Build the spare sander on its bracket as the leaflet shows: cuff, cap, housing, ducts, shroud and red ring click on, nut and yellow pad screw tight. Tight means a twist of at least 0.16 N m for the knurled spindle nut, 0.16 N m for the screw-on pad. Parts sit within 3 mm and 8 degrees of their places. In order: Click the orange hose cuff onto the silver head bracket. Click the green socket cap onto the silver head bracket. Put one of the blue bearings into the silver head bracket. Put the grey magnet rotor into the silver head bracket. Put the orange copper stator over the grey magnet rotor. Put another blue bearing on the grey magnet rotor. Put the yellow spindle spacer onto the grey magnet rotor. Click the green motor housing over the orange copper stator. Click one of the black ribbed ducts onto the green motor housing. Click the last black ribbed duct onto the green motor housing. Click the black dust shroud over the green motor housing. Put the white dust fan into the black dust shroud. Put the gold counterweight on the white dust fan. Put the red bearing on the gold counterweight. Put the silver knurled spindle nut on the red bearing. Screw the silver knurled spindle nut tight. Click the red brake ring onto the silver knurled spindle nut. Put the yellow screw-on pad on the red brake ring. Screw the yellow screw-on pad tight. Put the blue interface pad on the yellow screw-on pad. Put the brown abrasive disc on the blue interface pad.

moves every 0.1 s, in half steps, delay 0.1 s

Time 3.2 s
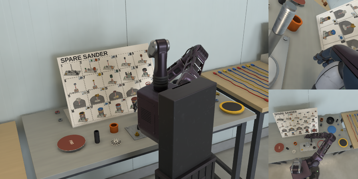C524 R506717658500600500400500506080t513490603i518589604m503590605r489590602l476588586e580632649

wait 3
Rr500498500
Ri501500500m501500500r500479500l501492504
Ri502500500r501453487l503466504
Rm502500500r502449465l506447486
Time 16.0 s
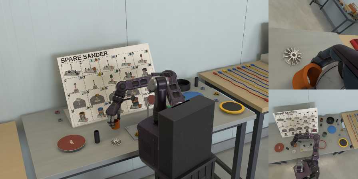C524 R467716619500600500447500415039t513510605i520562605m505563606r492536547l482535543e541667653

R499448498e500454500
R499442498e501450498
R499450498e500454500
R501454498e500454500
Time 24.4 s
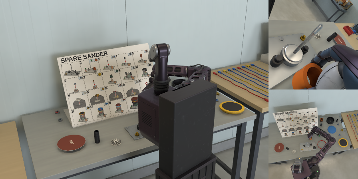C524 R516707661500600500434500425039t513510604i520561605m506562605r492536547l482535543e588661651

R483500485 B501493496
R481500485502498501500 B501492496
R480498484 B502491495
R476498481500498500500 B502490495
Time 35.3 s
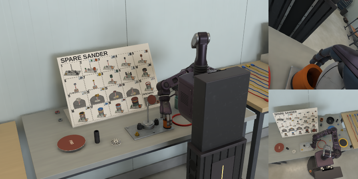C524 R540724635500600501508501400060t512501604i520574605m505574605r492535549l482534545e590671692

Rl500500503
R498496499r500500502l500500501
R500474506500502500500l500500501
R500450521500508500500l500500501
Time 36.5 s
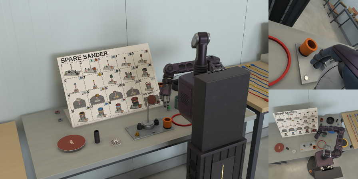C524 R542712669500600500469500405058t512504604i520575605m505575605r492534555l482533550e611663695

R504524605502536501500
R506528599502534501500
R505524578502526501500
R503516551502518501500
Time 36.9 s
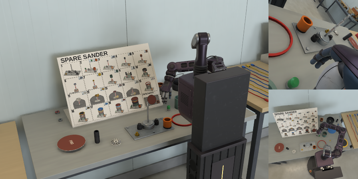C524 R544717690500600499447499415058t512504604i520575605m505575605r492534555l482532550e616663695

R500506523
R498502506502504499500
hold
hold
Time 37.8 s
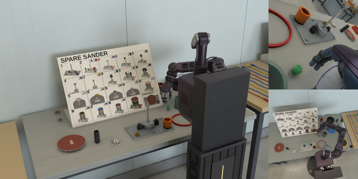C524 R545720693500600500442500418042t512511604i520566606m505566605r492534555l482532550e617665695

R507538469t500503500i500497500m500498500r500499500e511518497
R502538484t501505500i500495500r500499500e505520497
R500532494t501512498i499492499m500492498r500500498l500501498e496518499
R499522496t500504500i500498500m500498500r500501500l500501500e498510499
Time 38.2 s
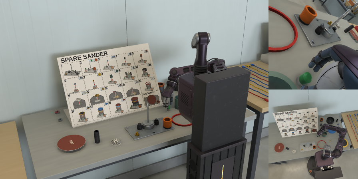C524 R546726688500600500442500418035t513516604i520564605m505564605r492533555l482532550e619668694

R499512498t500498500i500501500m500501500l500500501
Rt499494501i501503500m500503501l500500501
Rr500500501
hold
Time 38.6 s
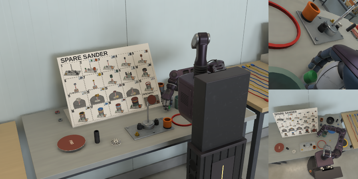C524 R546729687500600500442500418032t513518604i520562605m505562605r492534555l482533550e619669694

hold
Rt500506500i500496500m500495500
hold
Rm500495500
Rt500505500i500496500m500495500
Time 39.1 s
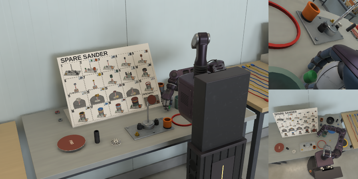C524 R546729687500600500442500418025t513521605i520560605m505559605r492534556l482533550e619669694

Rt500504500m500495500
Rt500504500i500496500m500495500
Rt500504500i500496500m500495500
Rt500499500m500500499
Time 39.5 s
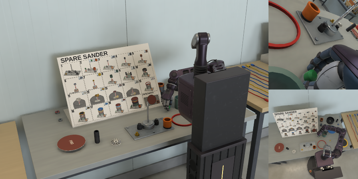C524 R546729687500600500442500418018t513524605i520556605m505554605r492534556l482533550e619669694

Rt500499500i500496501m500501500
Ri500496500
hold
Rt500508498i499498499m500497499r500500499
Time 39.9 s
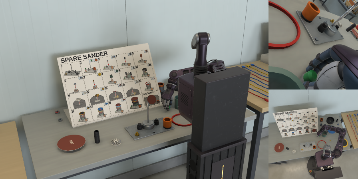C524 R546729687500600500442500418018t513523605i521552606m505555606r492534556l482533550e619669694

Rt501513497i499497499m500495498r500500497l501500498
hold
Ri499494498m500495498
Rt501512496i499493497m499494497r500500498l500500498
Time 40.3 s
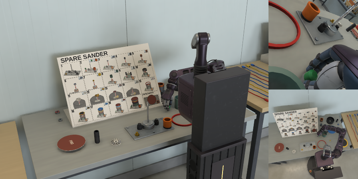C524 R546729688500600500442500418014t512526604i520553606m505554605r492534553l482533548e619669694

Rt502514495i498492497m499493497r500500498
Rt502515495r500500498l500500498
Rr500500498l501501498
R501496498r500500498
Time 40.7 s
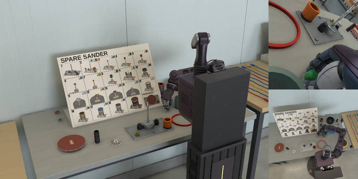C524 R546729688500600500442500418014t512526604i520552605m505553605r492534551l482533546e619669694

R501480498
R499458498r500501498l500500498
R497426495
R492402490
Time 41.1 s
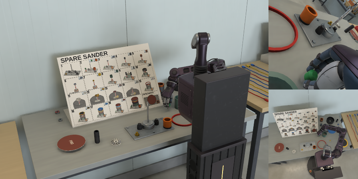C524 R546724687500600501442500418014t512526604i519552605m505553605r492534549l482534544e619667694

R482396474498504499500
R470404457498510499500t502516495i499492498m500493498r499501499l500501500e489444501
R455414438500514500500t502518494i499491497m500492497e481442501
R448422426500516500500t501514496i499492498m500494498e469444500
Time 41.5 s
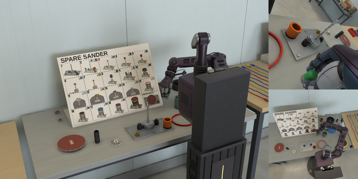C524 R542705682500600500439500421013t512527604i520553605m505553605r492535548l482534543e619658694

R443426420500516500500r500501499e457448499
R443428420500516500500t501516495i499491497m500492497e454446496
R441430420499518502500t501514495i499492497m500493497e449438490
R442434418498518501500e444436485
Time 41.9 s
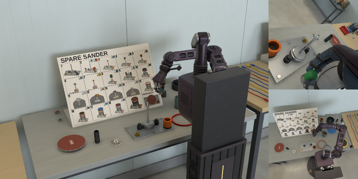C524 R530690667500600501430501428013t512527604i520552605m505553605r491536547l482535543e611646694

R440448415498518501500t502516494e439436479
R439462413500518500500t502518493i498491497m500492496e432442475
R434482407500520500500t503520493i498490497m500491496e422444468
R432500407499520502500e416444458
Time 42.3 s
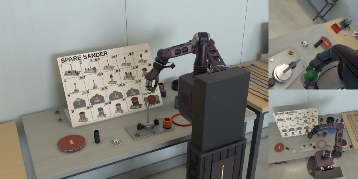C524 R519680650500600501422501438013t512527604i520552605m505553605r491536547l482535543e598633690

R431514402499520502500
R431520402499520502500
R436528410499520502500
R443538420500518500500e415482441
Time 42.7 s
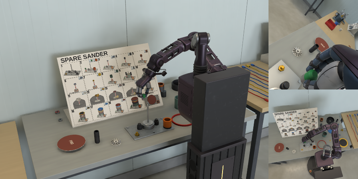C524 R507682633500600500415500448013t512527604i520552605m505553605r491536547l482535543e580622680

R455552438500514500500e425516463
R467564456499510502500e439550489
R482580476e455582514
R491590489e465612530
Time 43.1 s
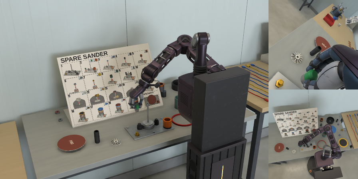C524 R497694620500600500410501457013t512527604i520552605m505553605r491536547l482535543e565624672

R497594497499502502500e480630536
R498592499t502516494i498491497m500492497e490634530
R500574500t502518493i498490496e500616523
R500550500t502516494i498491497e505584514
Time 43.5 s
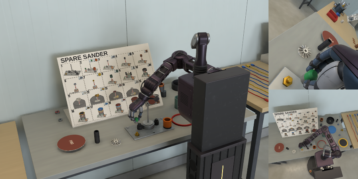C524 R496712619500600499409500458013t512527604i520552605m505553605r491536547l482535543e560648678

R501524498t502513496i499492498m500494498e502548507
Re500516500
R501500498
Ri498492497
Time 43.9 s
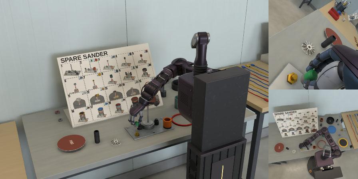C524 R496717619500600500409500458013t512526604i520552606m505553605r491536547l482535543e560659679

hold
hold
hold
hold
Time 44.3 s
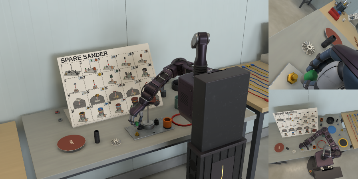C524 R496717619500600500409500458014t512526604i520552605m505553605r491536547l482535543e560659679

hold
R502506492498500499500e498512499
R504512485495500496500e499532498
R503518480495500496500e499542498
R501520482494500498500e499542496
R501524488496500499500e502538499
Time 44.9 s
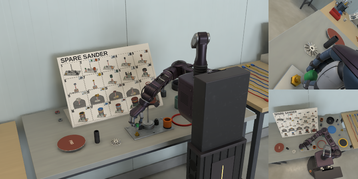C524 R497719617501600497409500458014t512526604i520552605m505553605r491536547l482535543e560664679

R502518494e504532499
R501516498e504530499
Re504524499
R500506500
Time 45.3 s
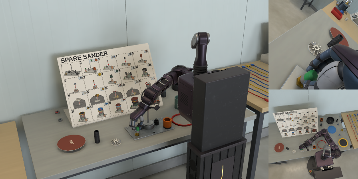C524 R497723615502600495409500458013t512526604i520552605m505553605r491536547l482535543e560671678

Rt501517494m500493497
R500504500t501519494i499491497m500492497
Rt502521493i499490497
Rm500492497
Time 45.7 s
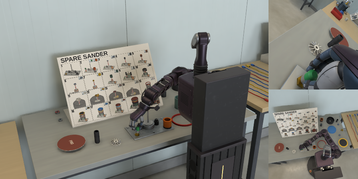C524 R497723615501600495409499458013t512526604i520552605m505552604r491536547l482535543e561672678

R500502500
R498498499i498490496e501510498
R499492498e502514499
R501484498t501517494i498491497m500492497e502512499
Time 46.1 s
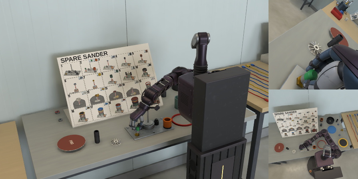C524 R497723615502600496409500458013t512527604i520552605m505553605r491536547l482535543e561673678

R501480498t501513496i498493498m500494498e501508498
R501486498e504510501
R500490500m500493497e501508498
Ri499492497
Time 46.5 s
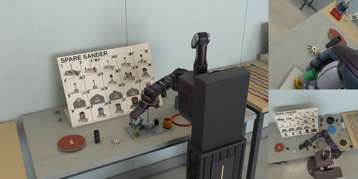C524 R497720615502600495409500458013t512527604i520553605m505553605r491536547l482535543e561675678

hold
hold
R499508498498500499500e504516499
R499514498496500501500e507530496
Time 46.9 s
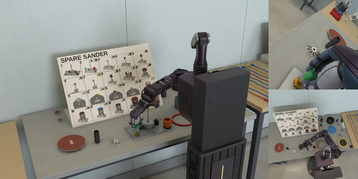C524 R497719615502600496409500458013t512526605i520552605m505553605r491536547l482535543e562676678

R501518498e509534496
R500518500e507530496
R501514498e504520495
R501508498
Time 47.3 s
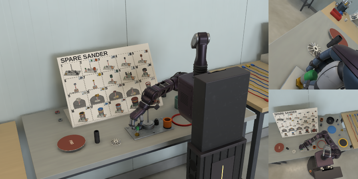C524 R497722615501600494409498458013t512526605i520552605m505553605r491536547l482535543e563682677

Rt502515495
R500504500t502518494i498491497m500493497
Rt503520493m500492497
Rt503520492i498490496
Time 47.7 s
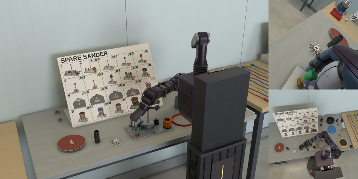C524 R497723615501600494409498458013t512526605i520552605m505552605r491536547l482535543e563683677

hold
R498502499m500491496
R498498499
R500492500
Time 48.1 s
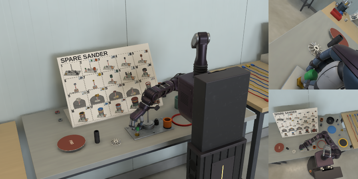C524 R497723615501600494409498458013t512527604i520552605m505553605r491536547l482535543e563683677

R501484498t502517494i498491497m500493497
R501480498t502514496i498493498m500494498
R499484498
R501490498
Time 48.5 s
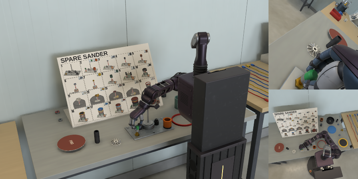C524 R497720615501600494409498458013t512527604i520552605m505553605r491536547l482535543e563681677

Ri499492498
hold
hold
R498508499
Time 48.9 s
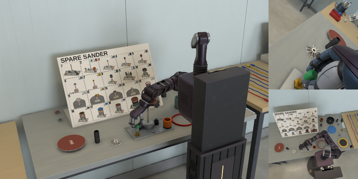C524 R497719615501600494409498458013t512526604i520553605m505553605r491536547l482535543e563680677

R498514499
R499518498
R501516498
R501512498
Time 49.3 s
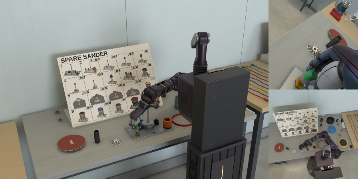C524 R497721615501600494409499458013t512526604i520552605m505553605r491536547l482535543e563682677

R500508500
hold
Rt501516494i498491497m500493497
Rt501514495i499492497
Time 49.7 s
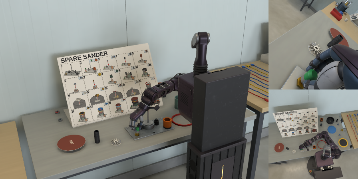C524 R497723615501600494409498458013t512526604i520553605m505553605r491536547l482535543e563683677

hold
hold
R501502498t503521492i498490496m500491496
R501506498t503522492m500490496
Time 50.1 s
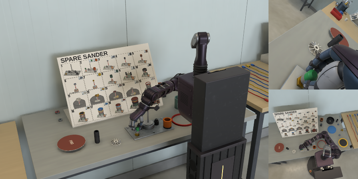C524 R497723615501600494409498458013t512526604i521552605m505553605r491536547l482535543e563683677

R501510498
R501514498i498489497e502522492
R501516498e505530491
R501516498t504523490i497488496m499489495e507530491
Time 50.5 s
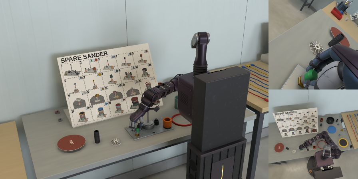C524 R496725615501600494409498458013t512527604i521552605m505553605r491536547l482535543e564685676

R501514498t505526489i497487495m499487495e504520493
R501516498t505529487i497486494m499486494
Rt506530485i497485493m500486493
Ri497485494
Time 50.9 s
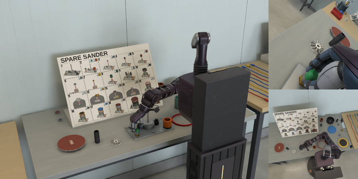C524 R496726615501600493409498458012t511527604i520551605m504552604r491536547l482535543e565688675

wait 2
R501508498
R501502498
R499498498
R499492498
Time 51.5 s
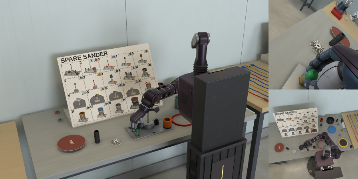C524 R497726615501600494409498458012t511528604i520552605m505553604r491536547l482535543e565688675

hold
hold
R501494498502500501500t505523490i498488495m500489495
Rt502508498i499496499m500496499
Rt500499500i500501500m500501500
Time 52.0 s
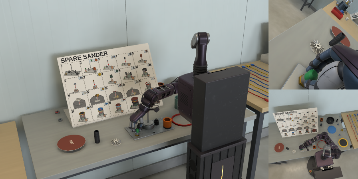C524 R496726615501600494409499458012t511527604i520552605m505553604r491536547l482535543e564688675

Rt500497500i500503500m500503500
Rt500496500i500505500m500505500
R501500498t501491500i500509500m500510500r500498502l500499501
Ri500507500m500507500r500499503l500498504
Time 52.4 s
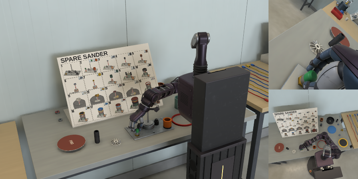C524 R496725615501600494409499458019t512524604i520555605m505556605r491536547l482535543e564687675

Rt501495500m500503500r500498506l500499504
Rm500499500
Rr500500502l500500501
Rr500500502l500500501
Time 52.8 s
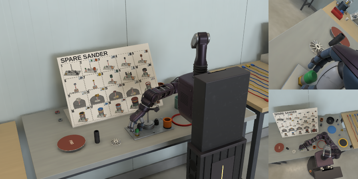C524 R496725615501600494409499458032t512517604i520562605m505562605r492534552l482533547e564688675

Rl500500501
R501498498
R501482498r500500502l500500501
R500460500
R498428499l501500501
